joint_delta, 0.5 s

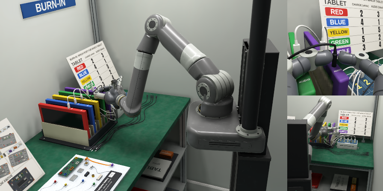R joints 44 54 30 127 153 118 -155, 644 -287 228, 75 -66 6, -66 -75 2, 8, tips 0 -16 158, 30 122 160, 0 15 160, -30 118 163. Torso joints 783. Base. Camera 108 1139 854, 19 -89 -41, -98 -18 -6

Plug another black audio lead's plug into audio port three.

R508447499568489511505501t500498500i500504497m500500500r500507494 B500500500
